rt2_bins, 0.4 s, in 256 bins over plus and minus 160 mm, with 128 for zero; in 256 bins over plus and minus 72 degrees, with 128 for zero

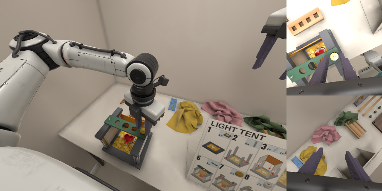R 604 -266 414, 20 -27 -94, -79 -61 0, 69. L 339 109 207, 0 0 -100, -34 -94 0, 35. Base. Head 22 41. Camera 148 32 566, 70 28 -66, 37 -93 0

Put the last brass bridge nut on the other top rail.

0 128 128 128 128 128 128 117 128 128 172 128 128 128 186 128 128 128 128 128
